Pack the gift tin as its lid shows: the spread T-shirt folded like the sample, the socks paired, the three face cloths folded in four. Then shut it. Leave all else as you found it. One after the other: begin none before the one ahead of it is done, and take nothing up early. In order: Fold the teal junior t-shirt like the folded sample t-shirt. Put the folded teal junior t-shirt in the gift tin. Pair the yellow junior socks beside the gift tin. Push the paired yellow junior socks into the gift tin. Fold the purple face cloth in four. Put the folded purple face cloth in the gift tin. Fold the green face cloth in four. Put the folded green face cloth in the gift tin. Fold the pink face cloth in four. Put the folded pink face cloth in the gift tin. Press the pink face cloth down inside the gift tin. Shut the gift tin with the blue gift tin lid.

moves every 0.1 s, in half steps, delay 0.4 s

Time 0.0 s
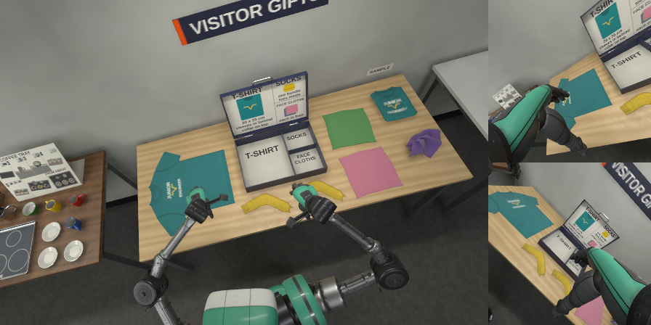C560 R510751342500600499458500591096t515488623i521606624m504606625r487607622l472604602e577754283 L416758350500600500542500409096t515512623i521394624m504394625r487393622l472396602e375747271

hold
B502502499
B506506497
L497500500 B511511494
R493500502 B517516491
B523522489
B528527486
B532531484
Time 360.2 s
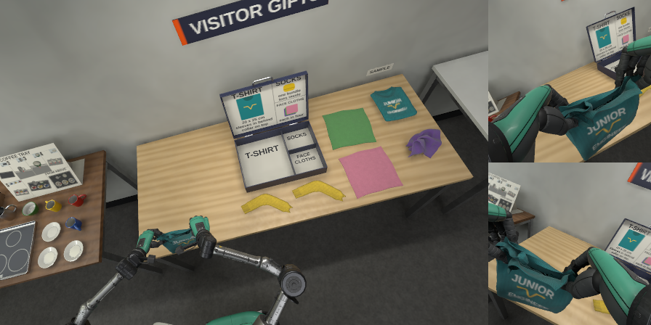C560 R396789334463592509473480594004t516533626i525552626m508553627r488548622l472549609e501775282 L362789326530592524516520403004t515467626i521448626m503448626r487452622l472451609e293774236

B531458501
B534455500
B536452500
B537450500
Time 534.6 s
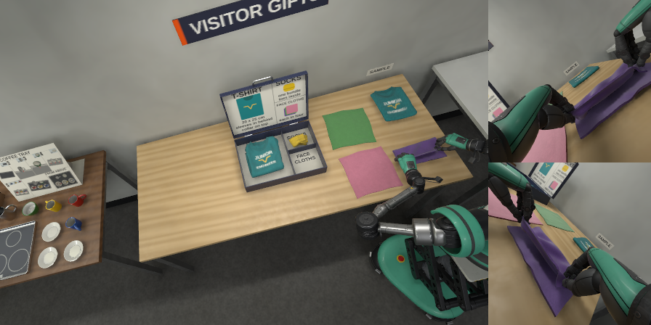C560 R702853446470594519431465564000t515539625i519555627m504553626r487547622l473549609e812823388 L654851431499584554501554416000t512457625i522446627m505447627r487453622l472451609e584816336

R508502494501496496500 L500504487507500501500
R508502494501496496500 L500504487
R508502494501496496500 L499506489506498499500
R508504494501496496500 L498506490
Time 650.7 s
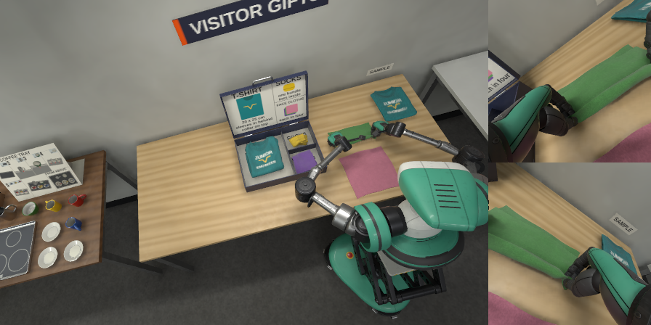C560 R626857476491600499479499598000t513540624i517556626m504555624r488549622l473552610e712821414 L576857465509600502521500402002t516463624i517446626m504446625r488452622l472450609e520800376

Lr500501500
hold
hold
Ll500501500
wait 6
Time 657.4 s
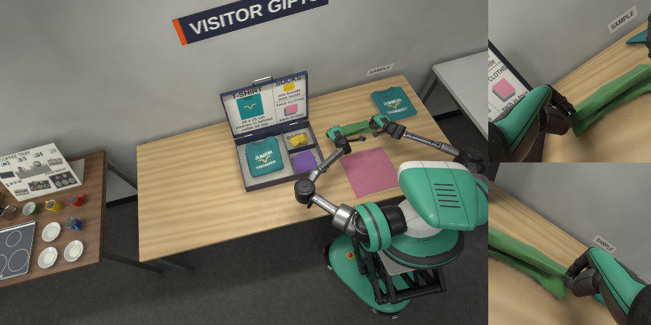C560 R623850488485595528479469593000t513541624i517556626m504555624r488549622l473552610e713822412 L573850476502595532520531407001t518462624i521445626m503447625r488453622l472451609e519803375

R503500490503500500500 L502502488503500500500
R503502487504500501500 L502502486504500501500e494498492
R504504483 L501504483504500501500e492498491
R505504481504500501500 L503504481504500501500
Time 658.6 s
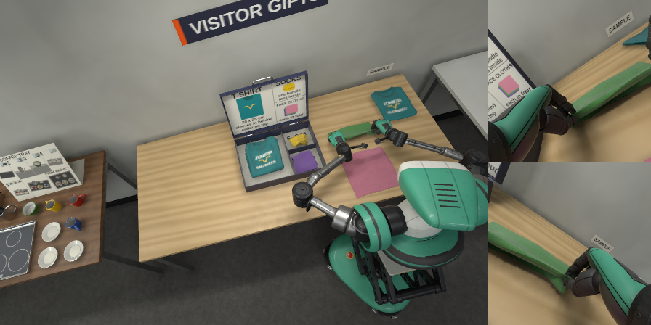C560 R625852481483593534479463591000t514541624i517556626m504555624r488549622l473552610e718824408 L574852469501593538520537409001t518462624i521445626m503447625r488453622l472451609e517804371

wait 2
R501498498t505526488i503482493m501495498r500502500l499502500 L498498499t501472487i499518492m501505497r500498500l500498500
R501496498498500499500t503510495i503494497m501503500r499507500l499508500 L500498497497500500500t499488494i500505497m501497499r499490501l499492501
R501496498t501490500i503510500m500511501r499520502l499515500 L500496497t497507499i500491499m501488500r500484501l499481501
R500494497496500499500t500484501i501514500m500513501r500515500l500516500 L501496498496500499500t496514500i499486500m500488500r500484500l501480500
Rt500482501i501513499m500511501r501508499 L500496497496500499500t496517501i499486499m500487501l501487499
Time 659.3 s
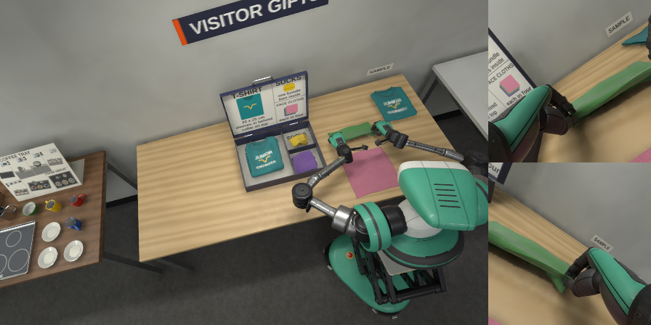C560 R625853480483593534480463591000t514541624i517556626m504555624r488549622l473552610e719825408 L575852469501593538520537409001t518462624i521445626m503447625r488453622l472451609e516805371

R500496497496500499500t500489500i501506499m500505500r501505499l501506499 L501494498496500499500t498511501m500493501r500492499l501494499
R500496497496500499500t500497500i500501500m500501500 Lt500503500i500498499m500497500
Ri500499500r500503500l500502500 L501496498497500500500i500501500r500497500
R500496497497500500500 L501496496496500499500m500501500
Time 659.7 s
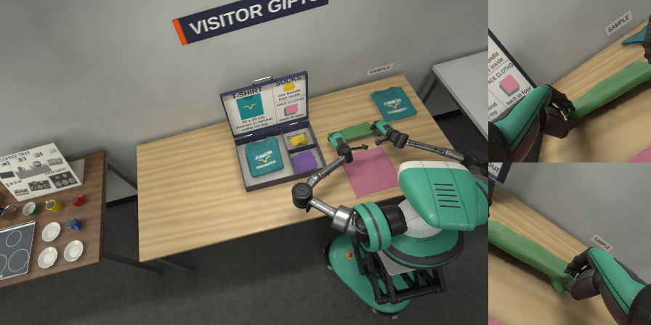C560 R626852480484593532479465591022t515530624i521567626m504567625r487566623l472568610e718824408 L575852468501593536520535408020t516470624i521434626m504435625r488436622l472431610e516804371

R500496497496500499500
hold
L500498500
hold
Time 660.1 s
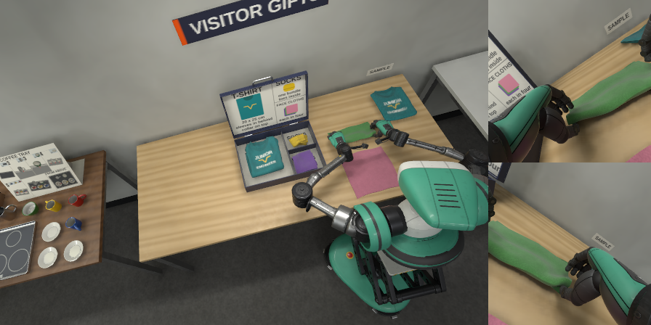C560 R626852479484594530479467592031t515524624i521570625m504569625r488570622l472572609e718824409 L575851468501594533521532408031t515476624i521430625m504430625r487430621l472428609e516803371

hold
hold
hold
R504494493497498500500e507490501 L501494490497502500500t500505500i500495500m500495500r500495500l500495500
R508488484496496499500e514484499 L501488480494504498500t500508500i500492500m500492500r500492500l500492500
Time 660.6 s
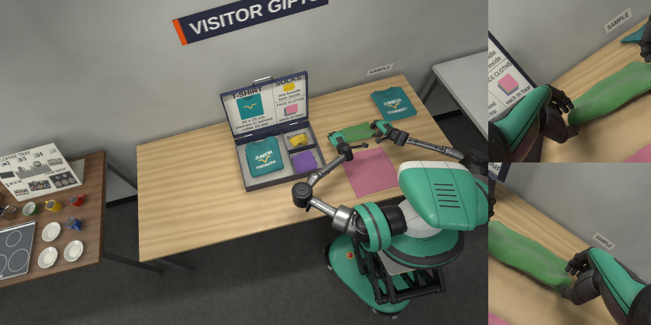C560 R626851479485595528479469593031t515524624i521569625m504569625r488570622l472572609e718823409 L575851467502595532521531407030t515476624i521431625m504431625r487430622l472428609e516803371

R513480475493494499500 L500480472491506498500
R514476470491494498500 L500478469491508498500
R515476476493492496500 L498476480492512501500
R516480484494490498500 L498478493493518502500
R517482488496488499500 L497480500494520501500
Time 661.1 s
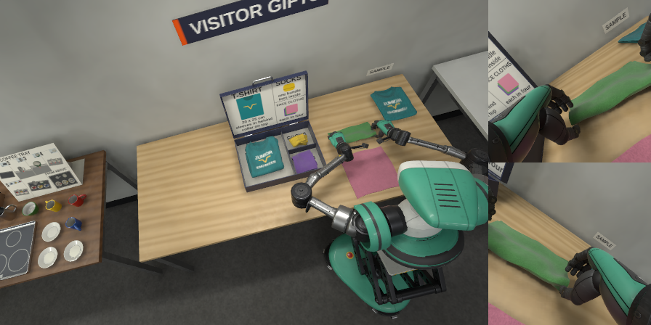C560 R627849476485596525477472593030t515524624i521569625m504569625r488570622l472572609e721821409 L575849464503596529518528406044t515482624i521424625m504424625r487423622l472421609e515801369

R516484490497488497500 L496480502496520502500
R516484490497490497500 L497480503495520503500e494478495
R516484493497490497500 L497480503495520503500
R518486497497490497500 L497482503496520502500
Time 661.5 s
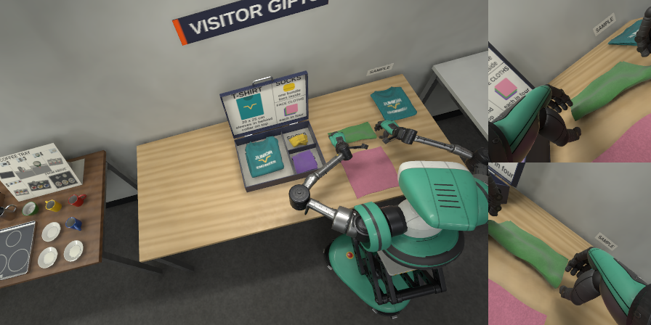C560 R631845472485597520470476592030t515524624i521569625m504569625r488570622l472572609e725817407 L575844461506597523507523403046t515484624i521423625m504423625r487422622l472420609e512798366

R517486496497488497500 L499482504496520502500
R517488496497488497500 L499484504496522502500
R515488497497490497500 L499486504496522502500
R515490497497490497500 L499488504496520502500
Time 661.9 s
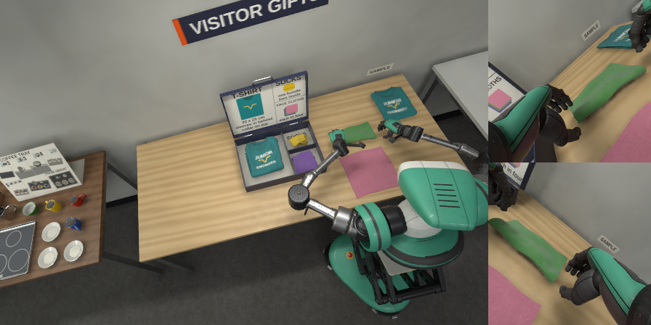C560 R634842470485597517462479590030t515524624i521569625m504569625r488570622l472572609e729815405 L574841462507598519493519402046t515484624i521423625m504423625r487422622l472420609e511795365

R515490497497490497500 L499490504495520503500
R515490497498488496500 L499492504495520503500
R513490497497488497500 L499494504496520502500
R513492497497492497500 L498496506496520502500
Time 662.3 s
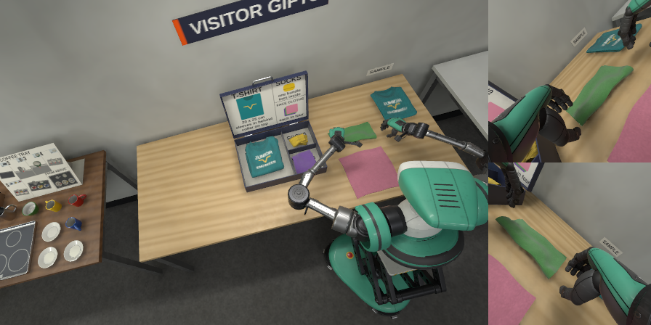C560 R637840469486598514455482587030t515524624i521569625m504569625r488570622l472572609e732812404 L574838462508599514477516404046t515484624i521423625m504423625r487422622l472420609e512793365

R513494497498494499500 L498498506496520502500
R511494496500494497500 L501500506497520503500
R511494496500494497500 L503500505500522503500
R511492496498494499500 L503500505500522503500
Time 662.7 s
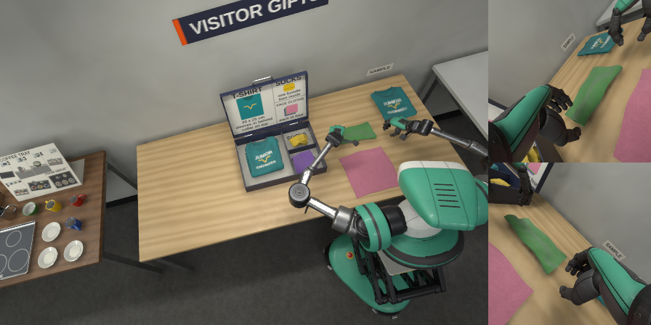C560 R640838469487599511448484584030t515524624i521569625m504569625r488570622l472572609e734810402 L574837463508599510463512408046t515484624i521423625m504423625r487422622l472420609e512792367

R511492496498496499500 L505498507499520502500
R509494495500496497500 L506498508499520502500e511496515
R509494495500496497500 L509500508499520504500
R511494496498494499500 L508498509499520504500
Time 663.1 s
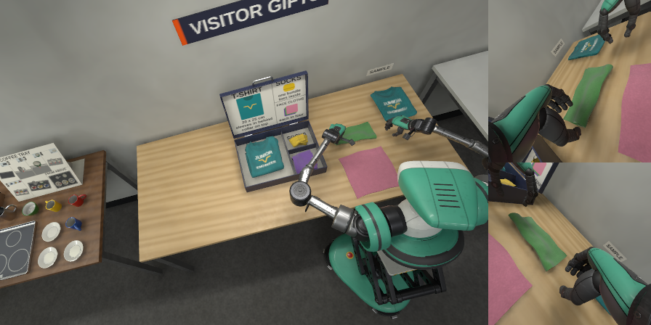C560 R643837468488599510444485582030t515524624i521569625m504569625r488570622l472572609e735809401 L574837465507599507448510415046t515484624i521423625m504423625r487422622l472420609e514793369

R511496496497494497500 L509500508499522502500
R510494498 L509500511499522502500
R508494496500496497500 L512500510500520503500
R508494496500494497500 L514498512499520504500
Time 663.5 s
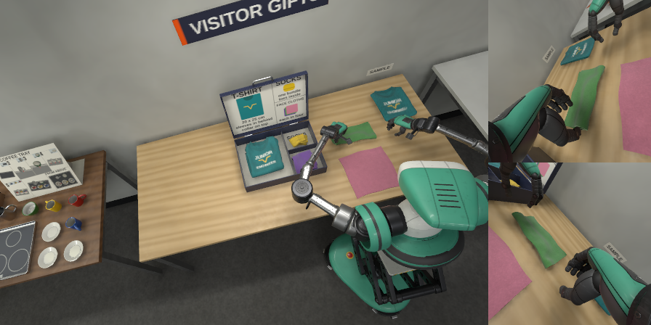C560 R645835467490599509441487580030t515524624i521569625m504569625r488570622l472572609e737807400 L576837466506600505436508424046t515484624i521423625m504423625r487422622l472420609e517793373

R510494498498494499500 L514498512499520504500
R510494498498496499500 L515498510500522503500
R508494496500496497500 L515500510500522503500
R505496497500494497500 L517500511499520502500
